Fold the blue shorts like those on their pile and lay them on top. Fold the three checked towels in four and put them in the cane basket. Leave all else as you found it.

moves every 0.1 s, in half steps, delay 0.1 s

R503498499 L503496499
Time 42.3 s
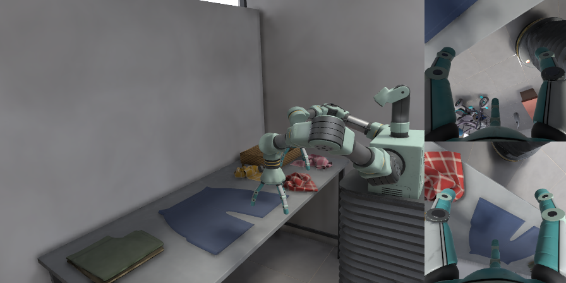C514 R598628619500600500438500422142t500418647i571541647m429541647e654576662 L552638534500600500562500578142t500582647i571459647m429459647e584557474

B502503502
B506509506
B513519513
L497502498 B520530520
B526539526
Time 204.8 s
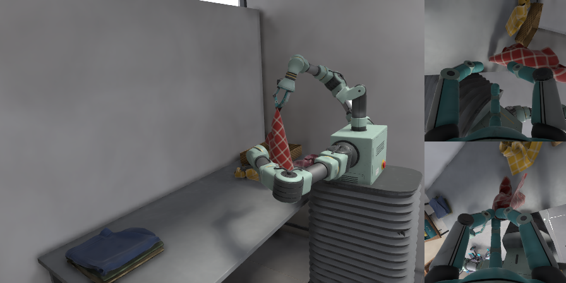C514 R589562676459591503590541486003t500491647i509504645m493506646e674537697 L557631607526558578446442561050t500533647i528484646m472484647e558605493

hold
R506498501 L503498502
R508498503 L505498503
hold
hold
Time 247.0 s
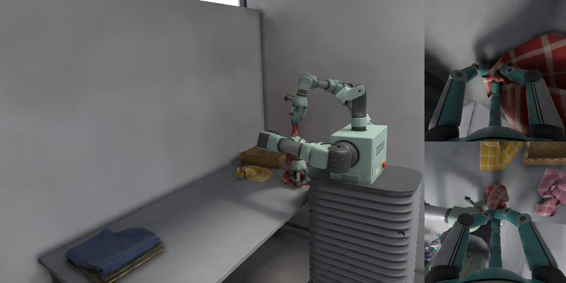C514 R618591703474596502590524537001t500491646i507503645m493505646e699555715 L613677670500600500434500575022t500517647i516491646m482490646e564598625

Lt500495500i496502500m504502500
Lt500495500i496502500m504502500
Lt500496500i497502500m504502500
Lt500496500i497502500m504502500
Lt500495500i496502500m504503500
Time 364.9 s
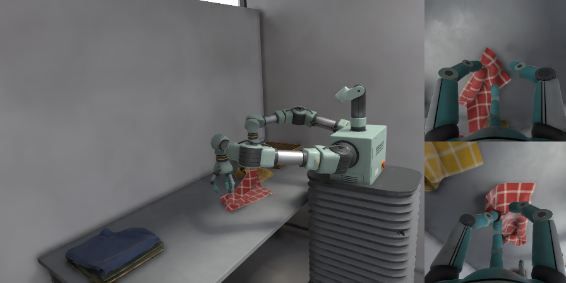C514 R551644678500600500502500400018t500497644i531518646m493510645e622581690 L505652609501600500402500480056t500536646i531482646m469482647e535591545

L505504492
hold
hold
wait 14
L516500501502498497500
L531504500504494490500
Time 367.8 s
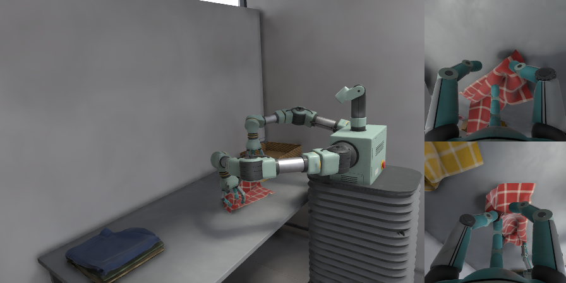C514 R551644678500600500502500400018t500496644i531518646m493510645e622581690 L518669609528595511411530465056t500536646i531482646m469482647e534604540

hold
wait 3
R503498499 L503498499
L503502499
L503506499
L503508499
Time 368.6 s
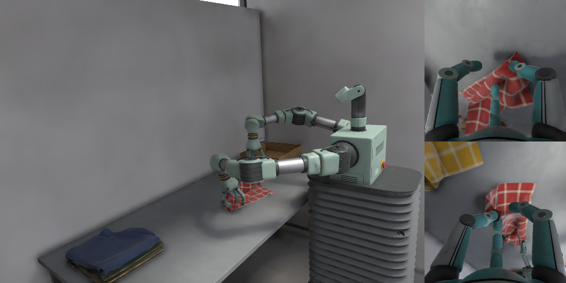C514 R551644678500600500502500400018t500496644i531518646m493510645e622581690 L519671610529595511412531465056t500536646i531482646m469482647e534605541

L503506499
L502506501
L500506500
hold
L503498499
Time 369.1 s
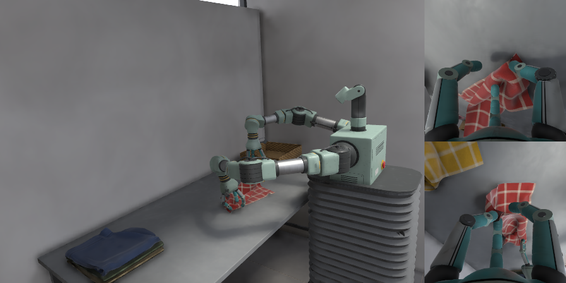C514 R551644678500600500502500400018t500496644i531518646m493510645e622581690 L518673610529595511412531465056t500536646i531482646m469482647e534606541

L503496499
L504498500
hold
hold
hold
hold
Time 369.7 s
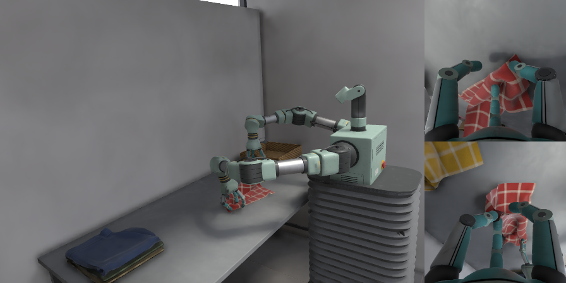C514 R551644678500600500502500400018t500496644i531518646m493510645e622581690 L518673610529595511412531465056t500536646i531482646m469482647e534606541

L503500499
L504502500
L504504500
L503504499
L503502499
hold
L503500499
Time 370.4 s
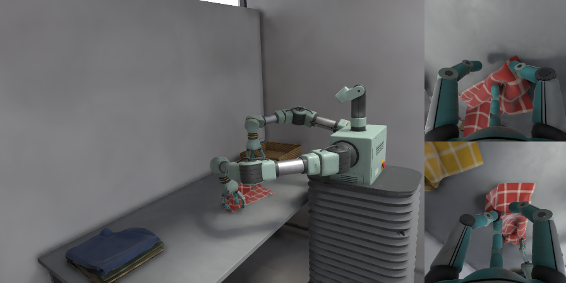C514 R551644678500600500502500400018t500496644i531518646m493510645e622581690 L518674610529595511412531465056t500536646i531482646m469482647e534607541

hold
L504500500
L504500500
Lt500500501
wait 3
R510500495 L507500497
R516504489500502500500 L510500495
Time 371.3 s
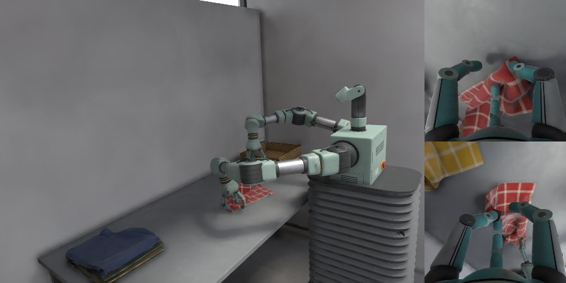C514 R551644678500600500502500400018t500496644i531518646m493510645e622581690 L519675610528595511411530465055t500535647i531482646m469482647e534607541

R530510479500504500500 L514500490t500502500
R539516472500506500500 L518500486
R546520465500506500500 L523500482
R549524462498506499500 L524500480t500503501
R550526461498506499500 L525500478
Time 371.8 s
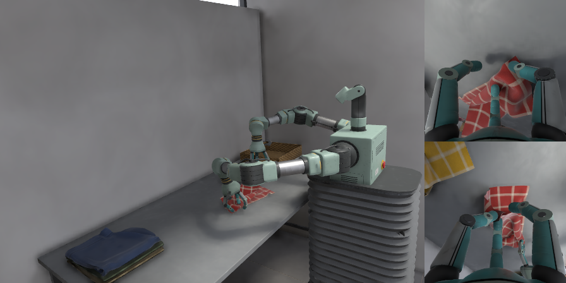C514 R558647673500600500499500400018t500496644i531518646m493510645e625581695 L521675607528595511411530465055t500535646i531482646m469482647e535607537

R549528462498508499500 L525500478
R548530461500508500500 L525502478
R548530461500508500500 L525502478
R548532461500508500500 L525502478
R547532463 L525502478
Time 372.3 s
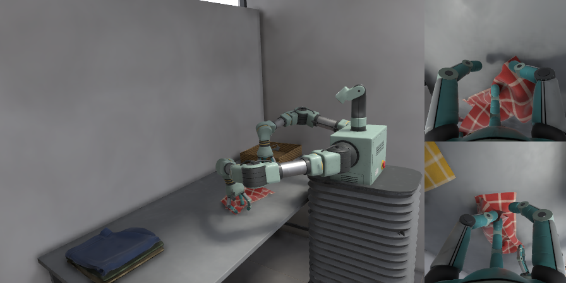C514 R567654665500600500494500400018t500496644i531518646m493510645e628584699 L526674603528595511411530465055t500536647i531482646m469482647e536607532

R544534464498506499500 L524502480
R542534467498506499500 L523502479
R535528475498506499500 L520502484
R526520481500506500500 L516502486
R516510489
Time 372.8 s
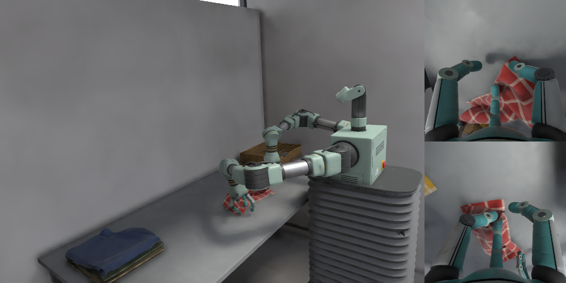C514 R575660659500600499490500401018t500496644i531518646m493510645e629587702 L529675600528595511411530465055t500536647i531482646m469482647e537607528

L509502494
L507502497
Lt500503501
hold
R503498499
L504502500500498500500
L504504500496496502500
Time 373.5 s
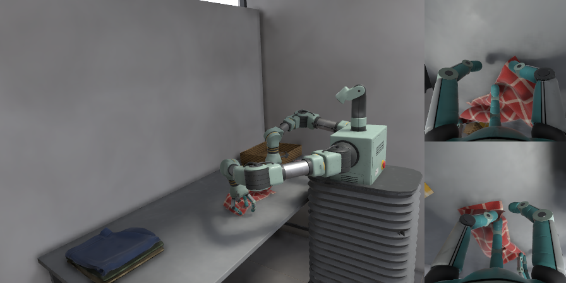C514 R576661658501600500489500401018t500496644i531518646m493510645e629588702 L530675599528595511411530465055t500536647i531482646m469482647e538607527

L505506503494492506500
L505506503490486508500
L504506505488482511500
L504506505487482513500t500504501
L503506507487480513500
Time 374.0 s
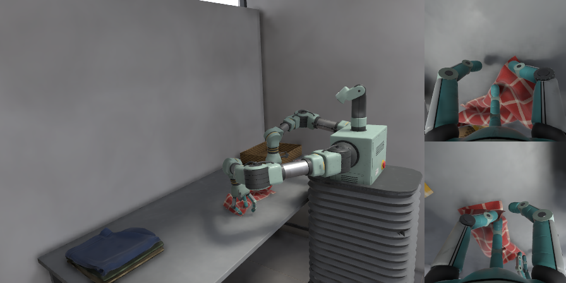C514 R576661658501600500489500401018t500496644i531518646m493510645e629588702 L530675600521598508413522456055t500535647i531482646m469482647e537607528

L503506507487480513500
L503506507484480514500
L503506507484480514500
L503504507487482513500
L502504504491484511500
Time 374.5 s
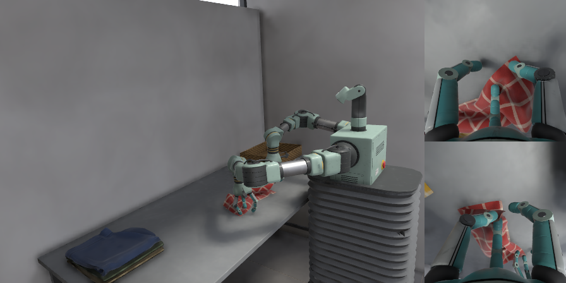C514 R576661658501600500489500401018t500496644i531518646m493510645e629588702 L529676601510599500418509443056t500536647i531482646m469482647e536606533

L503502502493490507500
L503502502t500503500
L503502499t500502500
L503504499
Lt500501500
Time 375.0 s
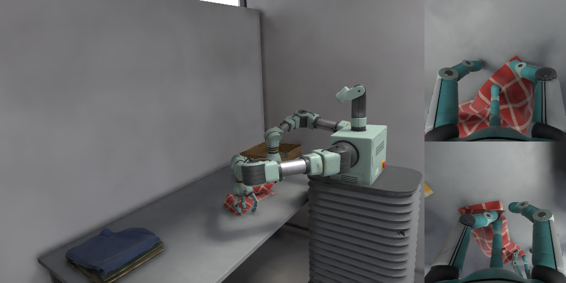C514 R576661658500600500489500401018t500496644i531518646m493510645e629588702 L529677602507600498421504439057t500538646i531482646m469482647e535606534

Lt500501500
hold
Lt500500501
Lt500498500i497502499m503503499
Lt500494499i492505498m508505498
Lt500490498i489507497m512507497
Lt500493499i493504499m508504498
L503502499m503502500
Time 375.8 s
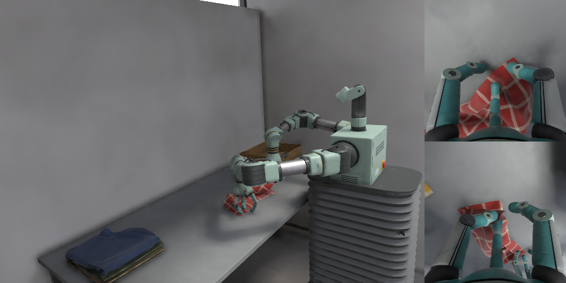C514 R576661658501600500489500401018t500496644i531518646m493510645e629588702 L529677602507600497421504439036t500529645i521488644m479488644e535606534

L503502499i500500501
Lt500500501i501499501m499499501
L504504500t500501501m498499501
L504506500i501499501
Li502499501
hold
Lm498499501
Lt500502501
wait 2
Lt500487502m509505502
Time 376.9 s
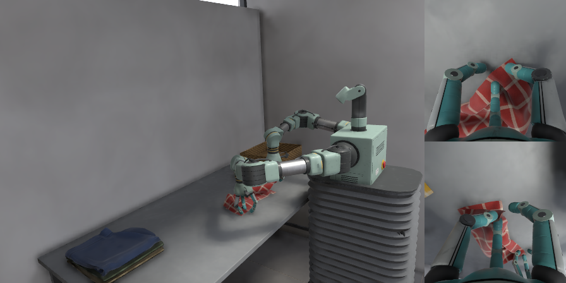C514 R576661658500600500489500401018t500496644i531518646m493510645e629588702 L529677602506600497421504439038t500529645i523487646m478487645e535606535

Lt500484500m513507498
L504506498t500482499m514508497
Lt500480494m515509493
Lm513508494
hold
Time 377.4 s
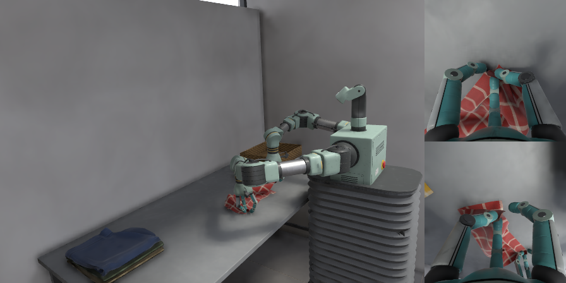C514 R576661658501600500489500401018t500496644i531518646m493510645e629588702 L529678602507600498421504439013t500506644i523487646m493492644e535606534

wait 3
R502496501 L503496499
R502494501 L503488499499502502500
R502490504 L503478499501502503500
R501486506500498500500 L503466499501504506500
R502482508 L503454499501504506500
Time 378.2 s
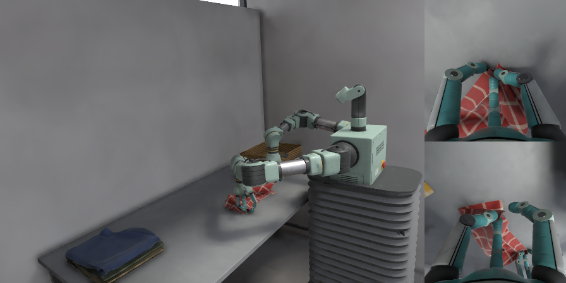C514 R575660658501600500489500401018t500496644i531518646m493510645e629587702 L529676602506600498420504440013t500506644i523487646m493492644e535605534

R500476507 L502446501503506507500
R500472507502498501500 L499438502503506507500
R499466509 L499432502503508507500
R499462509501498503500 L499428502503510507500
R501458510499498502500 L499426502501512506500
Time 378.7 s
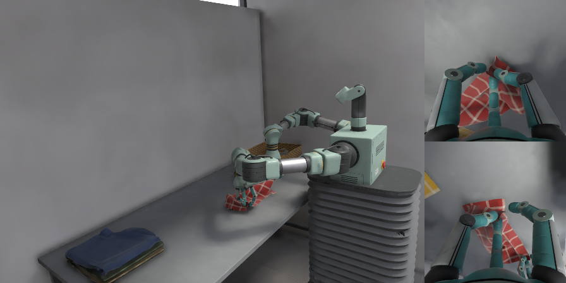C514 R575656660500600500490500400018t500496644i531518646m493510645e630584702 L529665602502600499418501443013t500506644i523487646m493492644e536600532

R501454510 L498428503501512503500
R501450510500498500500 L495430504499512502500
R499448509 L495430504500512500500
R499444509500496500500 L495430504500514500500
R499442509 L493430503500514500500
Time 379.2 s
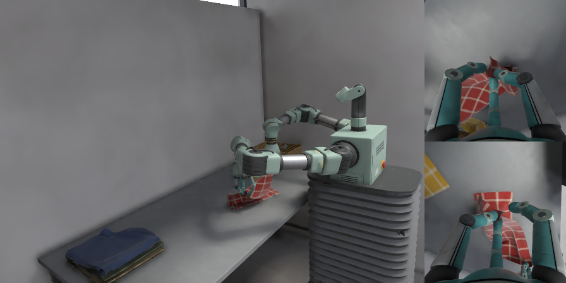C514 R574646662500600500491500400018t500496644i531518646m493510645e632578701 L528651602500600500413500450013t500506644i523487646m493492644e537593533

R499438509 L495432504500514500500
R500438507500498500500 L496432502500514500500
R501436506 L496432502500514500500
R502438504500498500500 L499430502500514500500
R504436505500498500500 L499430502500512500500
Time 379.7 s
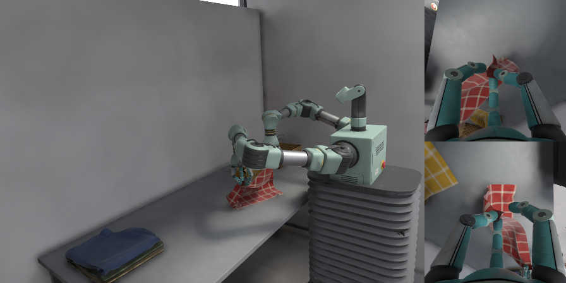C514 R574635663500600500493500400018t500496644i531518646m493510645e634570700 L526638603500600500409500459013t500506644i523487646m494492644e538586534

R506438501 L503430499500510500500
R509436501500498500500 L505430496499508502500
R515438495 L511430493499508502500
R517436492500496500500 L515428491499508502500
R521436489 L520428487500508500500
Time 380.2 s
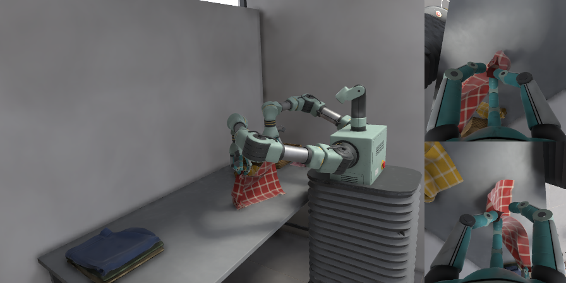C514 R575623663500600500495500400018t500496644i531518646m493510645e637563697 L526625602500600500406500466013t500506644i523487646m494492644e540578534

R525434487 L522428483500508500500
R528434485500498500500 L526428481500508500500
R531436481 L527430479500508500500
R532440480500498500500 L529434480500508500500
R529444480 L528440482
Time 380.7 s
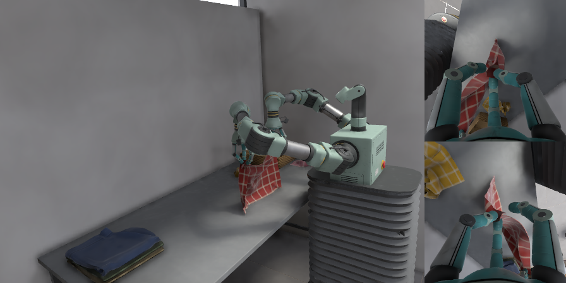C514 R579610660500600500496500400018t500496644i531518646m493510645e641555695 L530611599500600500404500471013t500506644i523487646m494492644e543571532

R527452484500498500500 L525448483498506499500
R523458486 L521456485
R519468488 L517464487498504499500
R515474491 L514472492
L510482495
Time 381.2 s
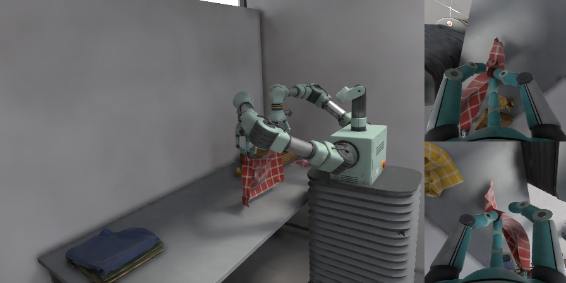C514 R584601657500600500497500400018t500496644i531518646m493510645e644550693 L534602596500600500403500474013t500506644i523487646m494492644e546566531

R507490497 L508490498
hold
hold
hold
R504498500
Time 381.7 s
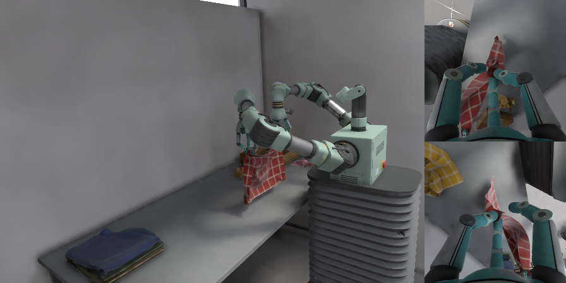C514 R584600657500600500497500400018t500496644i531518646m493510645e644550692 L535600595500600499403500475013t500506644i523487646m494492644e547565531

hold
hold
hold
hold
hold
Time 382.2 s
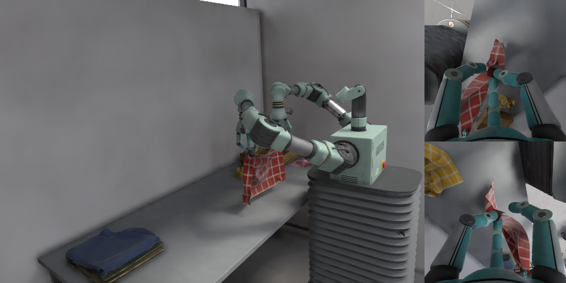C514 R584600657500600500497500400018t500496644i531518646m493510645e645550692 L535600595500600499403500475013t500506644i523487646m494492644e547565531

hold
hold
hold
hold
hold
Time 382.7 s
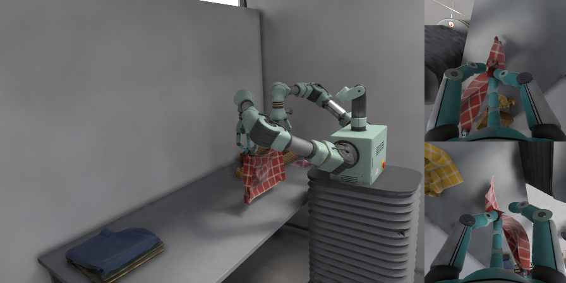C514 R584600657500600500497500400018t500496644i531518646m493510645e645550692 L535600595500600499403500475013t500506644i523487646m494492644e547565531

hold
hold
L503498499
R506502501 L502502497502500501500
R509506501 L501506494
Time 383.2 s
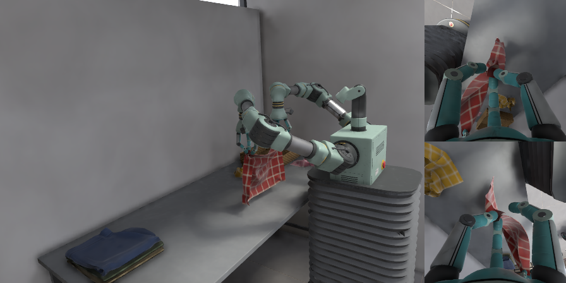C514 R584600657500600500497500400018t500496644i531518646m493510645e645550692 L535600595500600499403500475013t500506644i523487646m494492644e546566530

R512512503 L502512489
R514518504 L501514487
R515522507 L501520487
R515526507 L499522490
R507528507 L496528495
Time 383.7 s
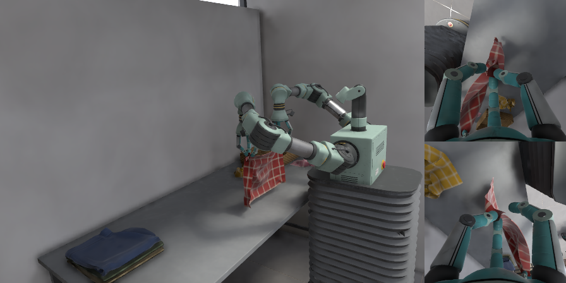C514 R586603657500600500497500400018t500496644i531518646m493510645e645552695 L535604593500600500403500475013t500506644i523487646m494492644e546569527

R501530510 L492530502
R488532516502498501500 L484532511
R476534523 L475532522501502503500e488510519
R469532528 L469530528
R466530528 L466528531
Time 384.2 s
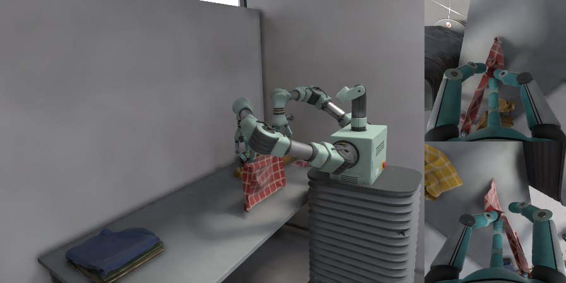C514 R584610660500600500498500400018t500496644i531518646m493510645e643556697 L531610594500600500403500475012t500505644i523487646m494492644e544572529

R465528530 L466526531500500500500
R465524530 L465522530
R465522530 L465520530
R465520530 L465518530
R466520531 L466520531
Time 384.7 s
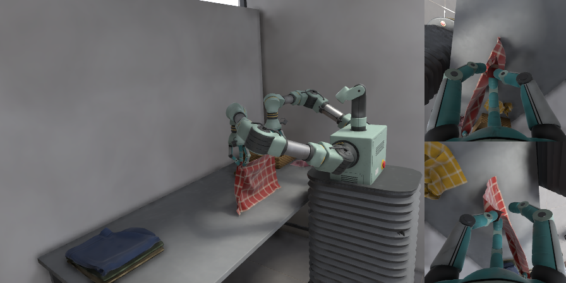C514 R576616666500600500498500400018t500496644i531518646m493510645e639560697 L524616601500600500403500475012t500505644i523487646m494492644e542573535

R465520533 L466520531
R466522531 L466522531
R468524529 L468522529
R470528526 L469526528
R470530526 L470528526
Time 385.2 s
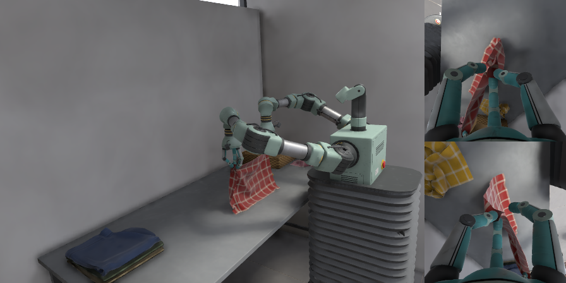C514 R569621672500600500498500400018t500496644i531518646m493510645e635564696 L516621607500600500403500475012t500505644i523487646m494492644e539575542

R471532524 L471532524
R472534525 L472532525
R473536524 L473534524
R473536524 L475534525
R473536524 L473536524
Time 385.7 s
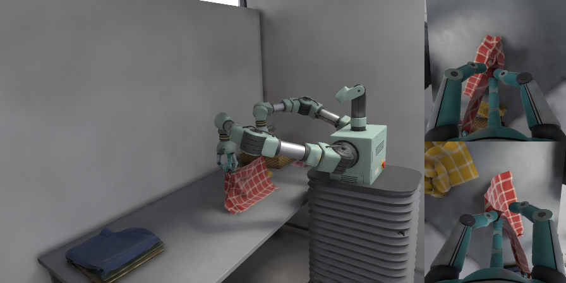C514 R562628677500600500498500400018t500496644i531518646m493510645e630570695 L510628612500600500403500475012t500505644i523487646m494492644e537579548

R473538524 L475538522
R475538522 L475538522
R477538521 L477538521
R477538521 L476538523
R477540521 L477538521
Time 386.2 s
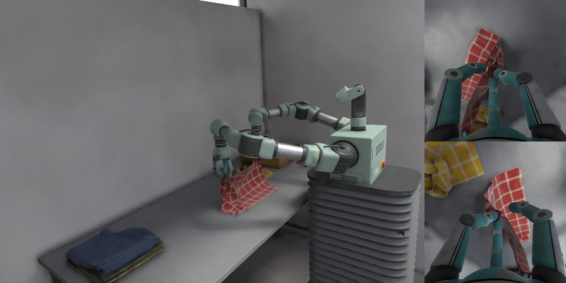C514 R556636682500600500498500400018t500496644i531518646m493510645e626576694 L504636616500600500403500475012t500505644i523487646m494492644e536583554

R478538519 L478536519
R481536519 L480536516
R483532515 L483532515
R487530513 L487528513
R491526511 L488522511
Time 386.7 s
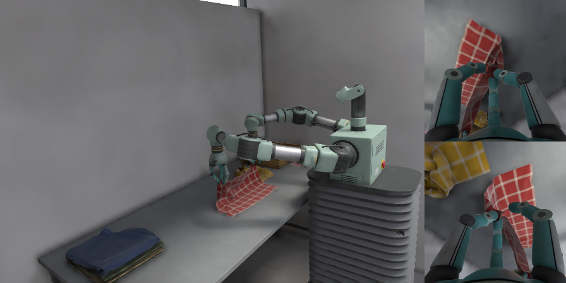C514 R551644686500600500498500400018t500496644i531518646m493510645e622582691 L499644620500600500403500475012t500505644i523487646m494492644e535587559

R494522510 L492520509
R496516507 L495514508
R497512505 L499510506
L500506504
hold
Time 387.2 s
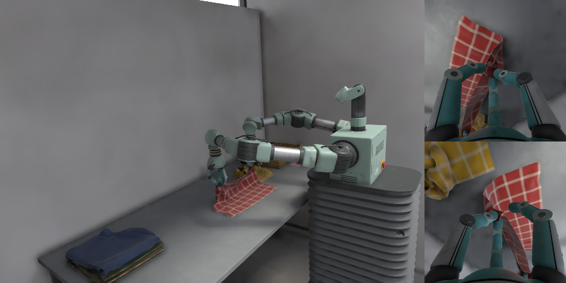C514 R549648688500600501498501400018t500496644i531518646m493510645e620585691 L497648622500600500403500475012t500505644i523487646m494492644e534589561

hold
L503496499
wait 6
R508498495499502502500 L505498496500498500500
R511500490 L504502493500496500500
R516500482499504502500 L504504486500494500500
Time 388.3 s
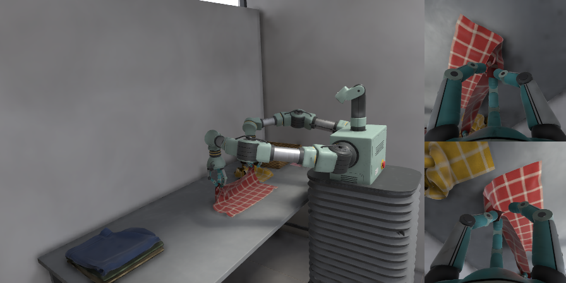C514 R550649687500600500497500400018t500496644i531518646m493510645e621585691 L497649622500600500403500475012t500505644i523487646m494492644e534590561

R519502477500504500500 L504508482500492500500
R525506471500504500500 L508512476500490500500
R527508468498506499500 L511516474500486500500
R531512465498506499500 L516518475500486500500
R533514466498508499500 L521520478500488500500
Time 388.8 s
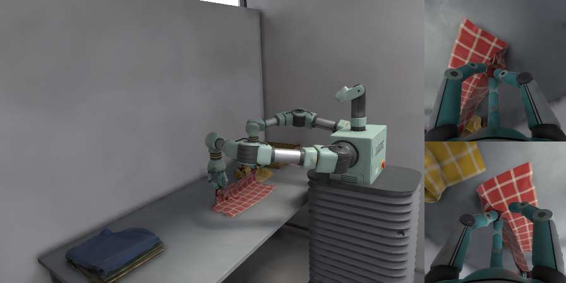C514 R554650681500600500494500400018t500496644i531518646m493510645e623584694 L498652617500600500405500467012t500505644i523487646m494492644e534592556

R536518468 L525524478500490500500
R537520471500506500500 L530526479500492500500
R536524473500506500500 L531526477500492500500
R535528475499508502500 L533526478500492500500
R535532475 L531526477500490500500
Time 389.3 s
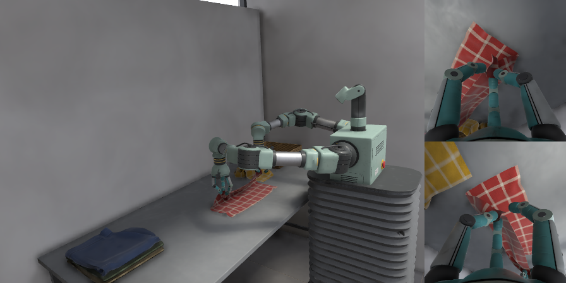C514 R560655676500600500489500401018t500496644i531518646m493510645e627586699 L503657613500600500408500461012t500505644i523487646m494492644e534595549

R534532476500506500500 L530528479500490500500
R534532476498506499500 L530526479500490500500
R532532475498506499500 L533526478500492500500
R532532475500506500500 L531526477500492500500
R534530476500506500500 L531526477500492500500
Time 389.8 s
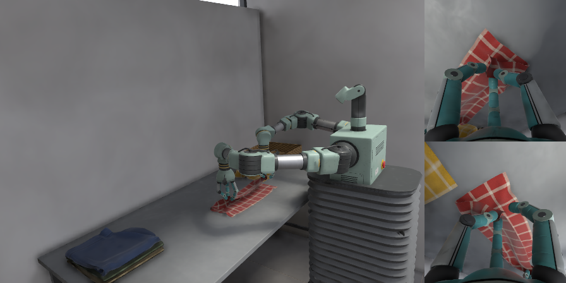C514 R566662671500600499485499401018t500496644i531518646m493510645e629589702 L509663608500600500410500456012t500505644i523487646m494492644e534599542

R534530476500506500500 L530524479500492500500
R534530476500506500500 L530526479498492499500
R532530475 L530526479498494499500
R531528477500504500500 L527524479500494500500
R527526479500504500500 L525522483500494500500
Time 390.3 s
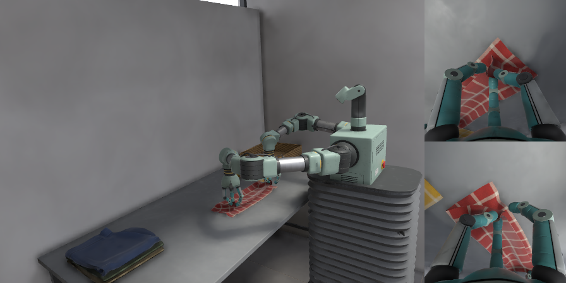C514 R572668666500600500482500402018t500496644i531518646m493510645e630593704 L514669604500600500413500451012t500505644i523487646m494492644e535602537

R524524484 L520520487
R519518488 L515514491
R514514492500502500500 L513510494500498500500
L509506496
hold
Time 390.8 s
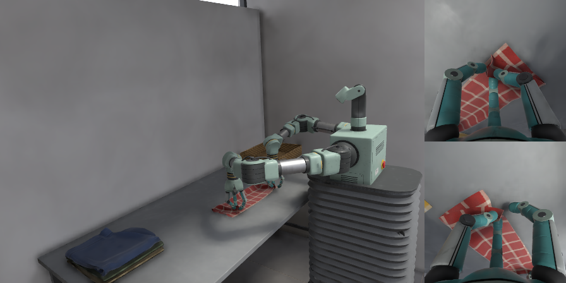C514 R575673663500600500480500402018t500496644i531518646m493510645e630596705 L517673602500600500414500449012t500505644i523487646m494492644e535604535

hold
L503496499
R503498499
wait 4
R500498500
hold
hold
hold
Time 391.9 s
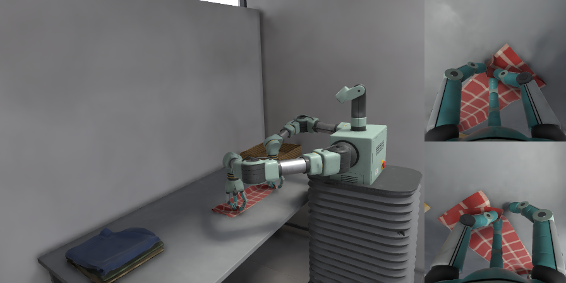C514 R575673663500600500480500402018t500496644i531518646m493510645e630596704 L517673602500600500414500449012t500505644i523487646m494492644e535604534

hold
R504500500 L503500499
R503506502 L504506498
R502512504 L503512495
R502516504 L503516495
R502518504 L503518495
